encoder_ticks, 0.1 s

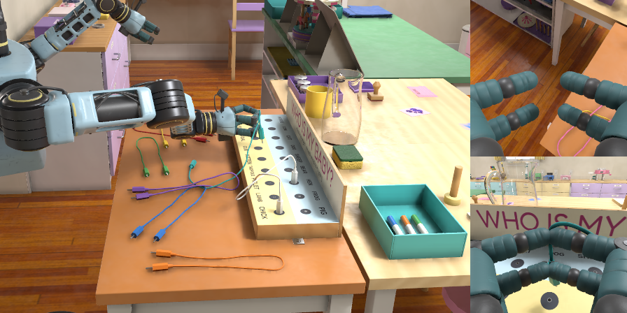R joints 91 3 -123 72 6 -80 -149, 698 -50 126, 97 -23 0, -23 -97 0, 0, tips 19 -5 109, 19 7 109, -19 6 107, -19 -5 107. L joints 39 62 -6 99 51 -80 110, 592 481 237, 75 15 -64, 20 -98 0, 18, tips 19 17 109, 19 -17 109, -19 -17 109, -19 17 109. Torso joints 561. Base. Camera -73 -1308 696, 44 80 -42, 88 -47 2
3083,2084,646,2869,2120,1133,358,0,19,-5,109,19,7,109,-19,6,107,-19,-5,107,2496,2754,1976,3169,2626,1136,3297,18,19,17,109,19,-17,109,-19,-17,109,-19,17,109,561,0,0,2048

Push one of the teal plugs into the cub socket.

3073,2062,630,2861,2126,1119,374,0,19,1,105,19,-3,102,-19,0,103,-19,1,103,2493,2754,1977,3169,2626,1137,3297,18,19,17,109,19,-17,109,-19,-17,109,-19,17,109,562,0,0,2048
